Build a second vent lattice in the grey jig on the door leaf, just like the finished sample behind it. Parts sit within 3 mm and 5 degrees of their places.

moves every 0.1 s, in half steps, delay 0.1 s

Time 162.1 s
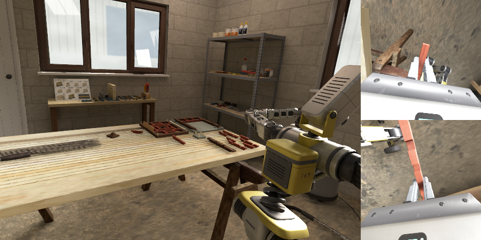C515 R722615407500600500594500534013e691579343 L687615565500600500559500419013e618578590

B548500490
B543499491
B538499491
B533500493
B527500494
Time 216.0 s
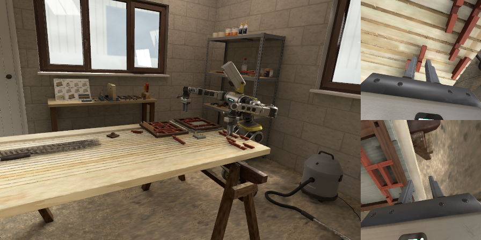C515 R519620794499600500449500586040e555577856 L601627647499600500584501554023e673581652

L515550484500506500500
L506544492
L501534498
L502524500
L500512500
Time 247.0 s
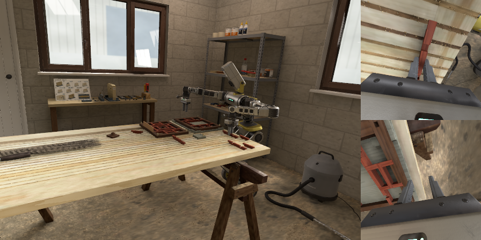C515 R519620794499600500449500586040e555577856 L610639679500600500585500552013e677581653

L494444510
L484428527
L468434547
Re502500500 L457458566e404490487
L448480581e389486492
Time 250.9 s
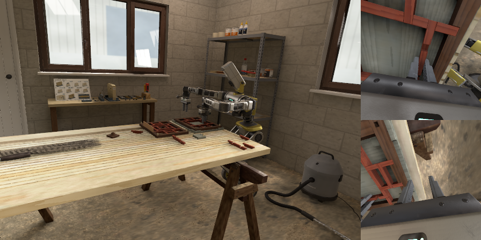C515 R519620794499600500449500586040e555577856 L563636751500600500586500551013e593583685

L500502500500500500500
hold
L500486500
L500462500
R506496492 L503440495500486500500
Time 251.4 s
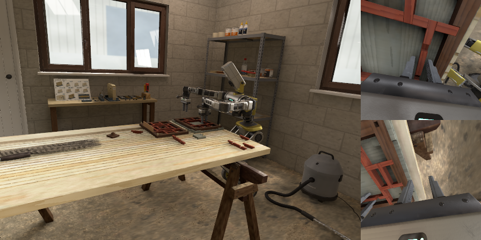C515 R519620794499600500449500586040e555577856 L563636751500600500586500551030e593582685

R516490482 L507426486500460500500
R531484466 L513430468500440500500e520456474
R545484450 L523444451500434500500
R552488442 L529462435500432498500
R550492444 L532480428500432498500
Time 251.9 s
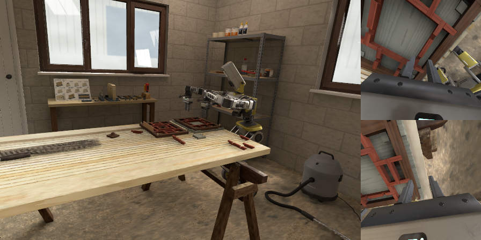C515 R525617787499600500449500586040e554576852 L566619744500600500560500580030e598573680

R537496460 L533492426500432500500
R523498476500500498500 L533498424500432500500
R512500489 L533500424500432500500
R505502495 L535500425500432498500
L535500425500432498500
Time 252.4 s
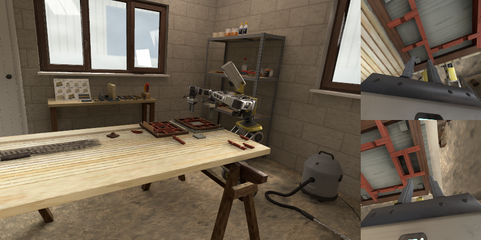C515 R534616778500600500449500586040e552575846 L575616724499600500500500600030e614572664

L535500423500432500500
L535500423500432500500
L533500426500432498500
L533500426498432499500e575504477
L533500426498434499500e578502481
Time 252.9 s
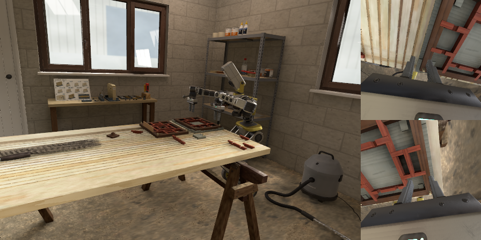C515 R534616777500600500449500586040e552575846 L585616704500600501440499580030e635574653

L526500440500446500500
L517502461500464500500
L509500479500482500500
hold
hold
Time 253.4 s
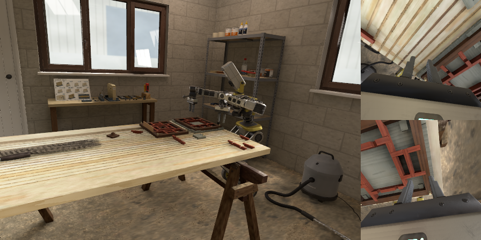C515 R534616777500600500449500586040e552575846 L591616690500600500412499548030e650575650

L500500500498500499500
hold
L500500500500500500500
B498500496
B493500486
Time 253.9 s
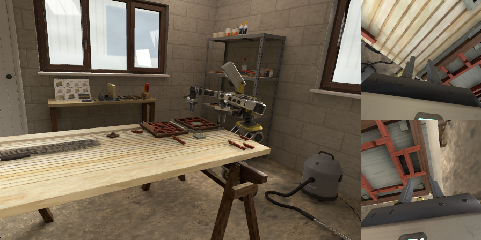C515 R534616777500600500449500586040e553575847 L591616690500600500412500548030e650575651

B485500472
R500498502 L499500502 B477501457
R501498504 B470502445
R500498502500502500500 B466502436
R500500502 B463502431
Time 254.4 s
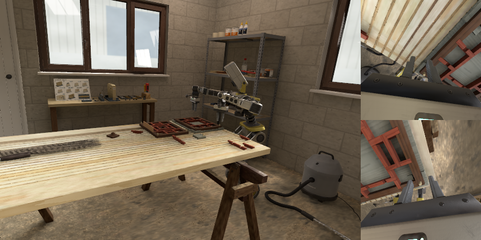C515 R543616794500600500460500592040e570575860 L589616701500600500419500558030e643575654

B462502428
B462503429
B464503433
B469502441
B475501451
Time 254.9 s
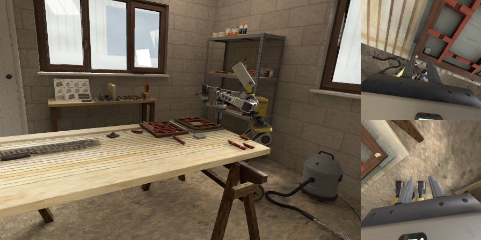C515 R571616826500600500486500599040e614575882 L591616723500600500437500577030e630575664

B481500464
R500500498 B488500478
L500500498 B497500491
R497500497502498500500 B505500493
B511500485
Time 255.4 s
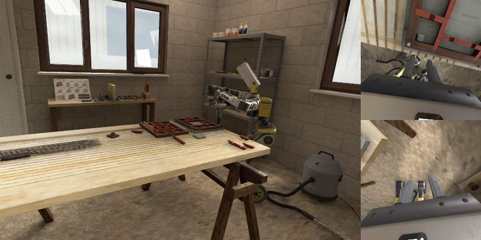C515 R586616837500600500498500600040e635575888 L593616733500600500446500584030e625575670

R498502500500500500500 B517500473
R500502502 B524499463
R500502502 B530499454
L499500502 B535498446
R500500502 B540498438
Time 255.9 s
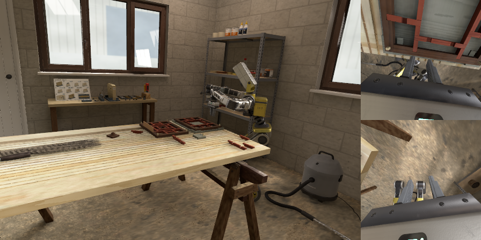C515 R582616851500600500508500600040e636575896 L578616746500600500456500590030e603575680

B544497432
B547497427
B549496424
L500500502 B551496421
R500500502 B552496420
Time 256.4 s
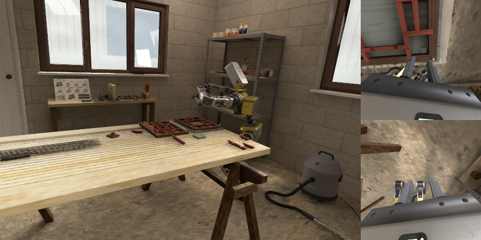C515 R580616885500600500534500594040e645575915 L549616785500600500480500598030e556575715

B552496420
B551496422
B548497425
B545497429
B542497434
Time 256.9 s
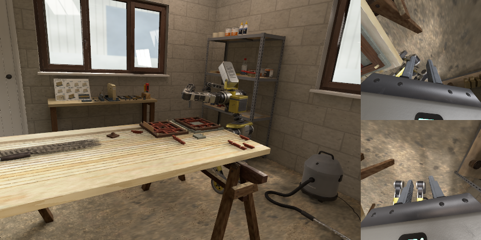C515 R589616923500600500560500580040e660575933 L531616837500600500510500600030e516575768

B538498441
R500500498 L500500498 B533499449
B527499458
B521499467
B515500477
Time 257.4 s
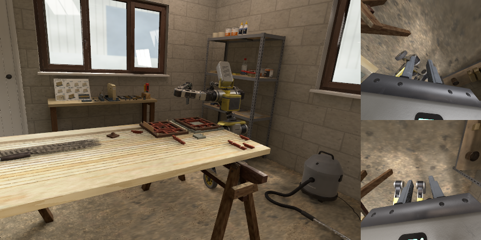C515 R602616947500600500575500566040e673575942 L527616875500600500531500595030e499575810

B509500488
R498500499 L499500496
hold
hold
hold
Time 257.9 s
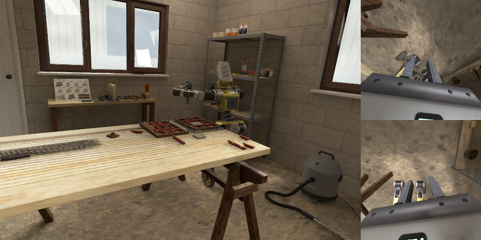C515 R606616952500600500578500562040e676575944 L527616883500600500535500594030e496575820

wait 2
B501500501
B505500505
B511500511
B518500518
B525501524
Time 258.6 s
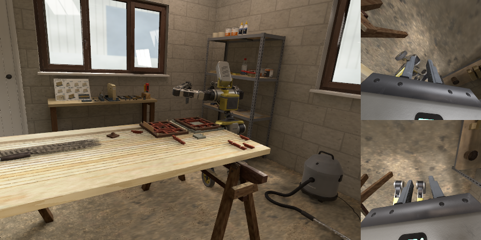C515 R603616954500600500577500564040e673575946 L525616883500600500533500594030e495575819

R498500500 B531501530
B537501535
L500500498 B542501540
B547502546
B551503551
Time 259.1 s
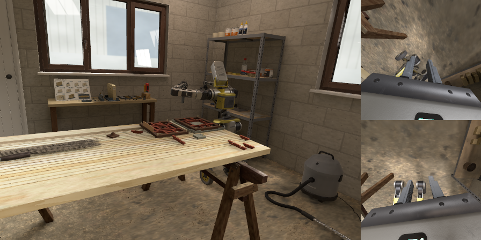C515 R581616966500600500569500572040e651575967 L512616887500600500522500598030e490575820

B556503555
B560503558
R498502500 B564503562
B566504565
B569505568
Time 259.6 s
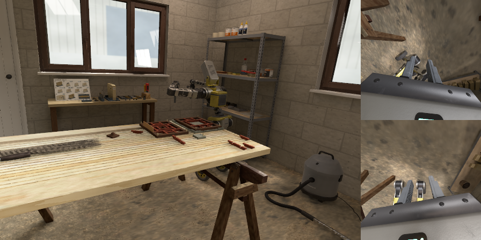C515 R538616980500600500552500585040e607575996 L488616888500600500501500600030e481575818

B571505569
B572505571
B573505571
B573505572
B573504571
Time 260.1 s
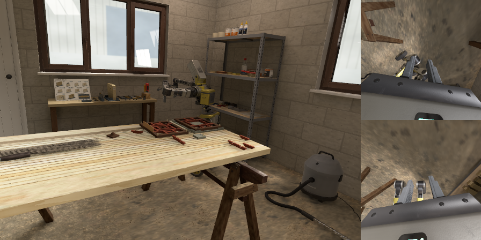C515 R483616984500600500528500596040e545575999 L458616883500600500475500597030e469575813

B572504570
B570504569
B568505567
B566504565
B563504562
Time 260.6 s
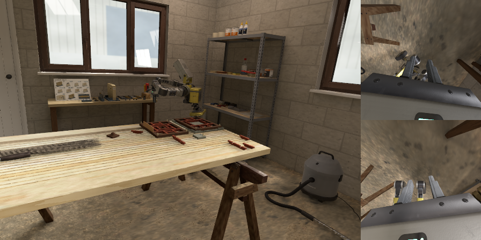C515 R428616975500600500502500600040e479575999 L431616870500600500450500587030e460575806

B559503558
B555503554
B551502549
B546502545
L500500500 B540501540
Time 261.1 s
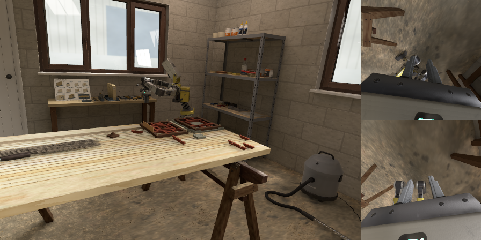C515 R387616956500600500481500598040e427575999 L412616855500600500433500574030e454575798

B535501534
R502498501 B529501528
B523501522
B516500517
R500500502 L500500502 B510500511
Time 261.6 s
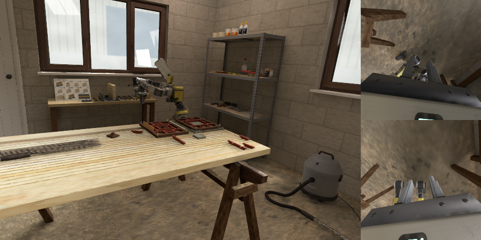C515 R365616942500600500469500595040e398575999 L402616844500600500424500565030e451575793

hold
hold
hold
hold
hold
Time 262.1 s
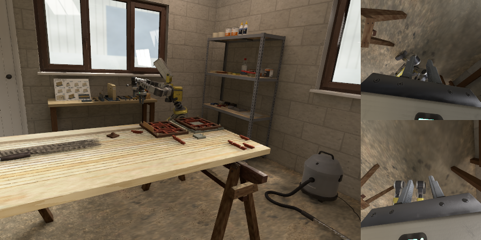C515 R363616940500600500467500594040e394575999 L402616843500600500423500564030e451575792

B501500501
B504500504
B509500508
B514500513
B519500517
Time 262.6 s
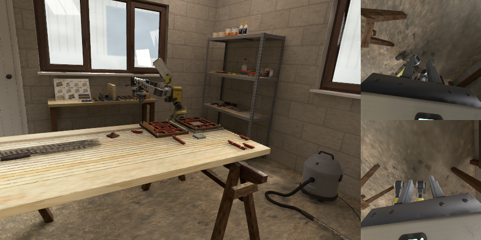C515 R360616938500600500466500594040e391575999 L400616841500600500422500563030e451575792

B524501521
B528501525
R500500498 B532501530
B536501534
B540501537
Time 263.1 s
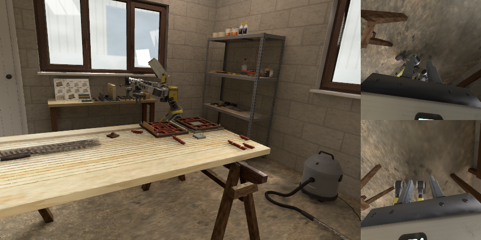C515 R344616924500600500457500590040e371575992 L394616832500600500417500555030e449575788

B544501540
L502500500 B548502544
B552503548
B555503551
B558503554
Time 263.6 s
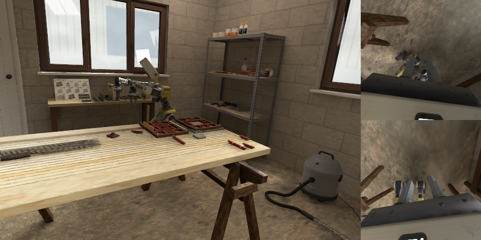C515 R320616897500600500443500582040e337575970 L384616815500600500409500541030e446576781

B561503556
R500500498 B564503559
B566503561
B569504563
B570504564
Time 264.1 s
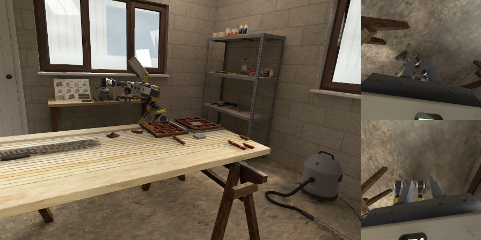C515 R295616856500600500426500567040e296575932 L376616790500600500402500520030e444576770

B572505566
B573505567
B574505568
B575504569
L502500500 B575504570
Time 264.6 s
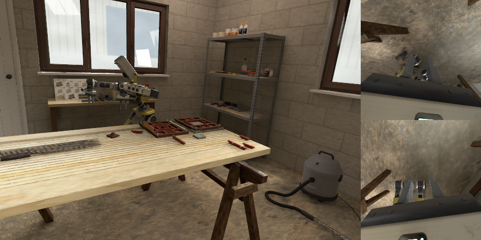C515 R278616803500600500412500547040e261575877 L373616759500600500400500494030e444576757

B575505570
B575505569
B574505568
B574505568
B573504567
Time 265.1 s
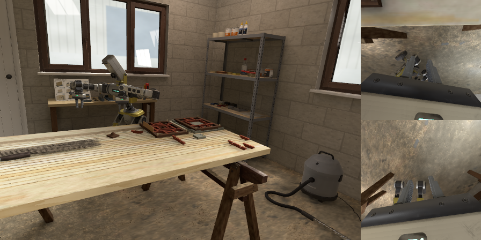C515 R276616746500600500402500522040e240575813 L379616728500600500405500469030e448576745

B571504565
B569504564
B567504562
B565504560
B563503558
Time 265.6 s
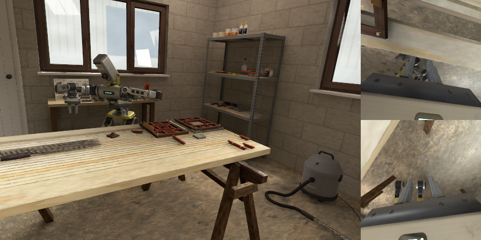C515 R287616694500600500400500498040e236575749 L391616702500600500415500447030e454576734

B560503556
B557503553
L500500500 B554502549
B550502546
B546502543
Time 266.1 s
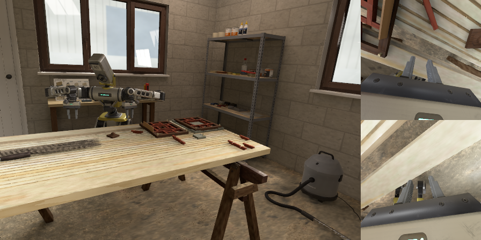C515 R305616654500600500402500478040e245575697 L406616682500600500428500431030e461576727

L500500500 B543502539
B539501536
B535501532
B530501528
B526500524
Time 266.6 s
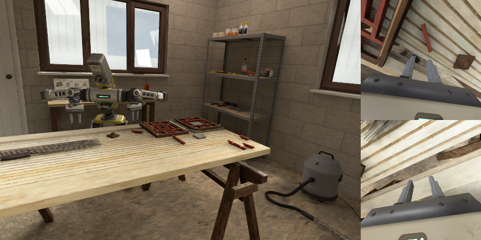C515 R323616629500600500406500465040e257575661 L418616671500600500438500422030e467576722

R498500500 B521500520
B516500515
L500500500 B512500510
B507500506
hold
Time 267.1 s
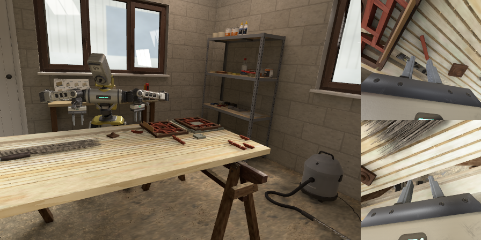C515 R331616619500600500409500459040e265575644 L424616666500600500443500418030e470576720

hold
hold
hold
R504500501
R524500506500492500500
R551502514500484500500
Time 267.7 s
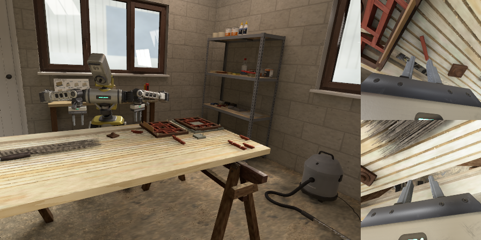C515 R331616619500600500409500459040e265575645 L424616666500600500443500418030e470576720

R578504522500478500500
R597506526500472500500
R606506529500468500500
R607504531500468500500
R606506529500468498500
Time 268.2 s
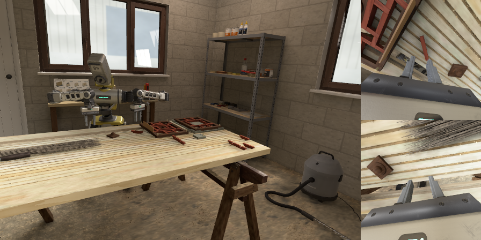C515 R352617625500600500420500440040e283575641 L424616666500600500443500418030e470576720

R606508529500468498500
R604516530500468498500
R599520527500470500500
R577520520500478500500
R551516514500484498500
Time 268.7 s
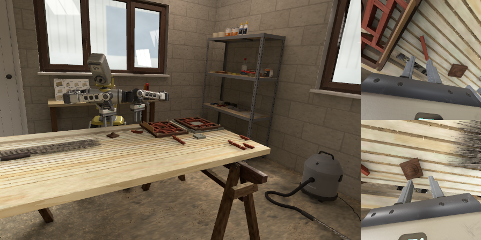C515 R381621633500600501441500419040e310575644 L424616666500600500443500418030e470575720

R524510506
hold
hold
hold
hold
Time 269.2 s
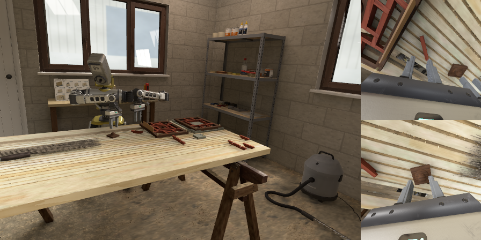C515 R388623635500600500447500415040e317576647 L424616666500600500443500418030e470576720

R491522504
R484542510
R485550508
R495544503498502500500
R498534500
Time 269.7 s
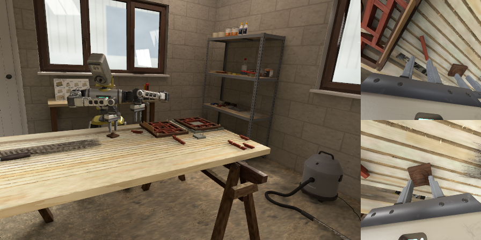C515 R385631637500600500447500415040e313580645 L424616666500600500443500418030e470576720

R498524500500500500500
R500512498
hold
hold
hold
R500500500500500500460
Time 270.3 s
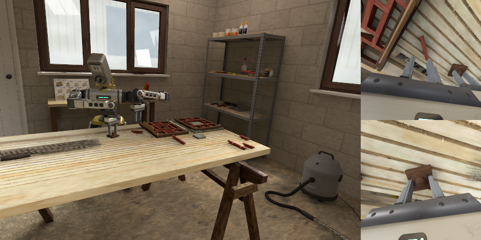C515 R385636636500600500447500415040e313582645 L424616666500600500443500418030e470576720

hold
hold
hold
R500490500 L501504498500496500500
R500470500 L503510495500486500500
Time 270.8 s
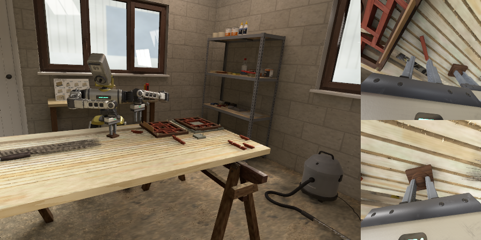C515 R385635636500600500447500415024e313582645 L424616666500600500443500418030e470576720

R497446505500492500500 L506520492500472500500
R491426513500476500500 L509532487500458500500
R478424526500464500500 L511538485500450500500
R463438544500456502500 L509536487500452500500
R453458559500452502500 L508528490500462500500
